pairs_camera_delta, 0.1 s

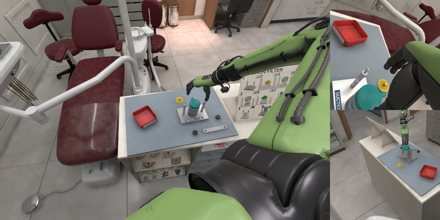R 166 -73 741, -1 57 82, -88 -39 26, 82, tips 15 -1 124, 21 96 126, 4 96 126, -13 96 122. Base. Camera 748, 0 -59 -81

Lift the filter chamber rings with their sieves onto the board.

position x=-1 y=+12 z=+21 rotation rx=-0.2 ry=-0.7 rz=+0.1 grip=+1 thumb thumb_x=+0 thumb_y=+0 thumb_z=+0 middle middle_x=+0 middle_y=+0 middle_z=+0 ring ring_x=+0 ring_y=+0 ring_z=+0
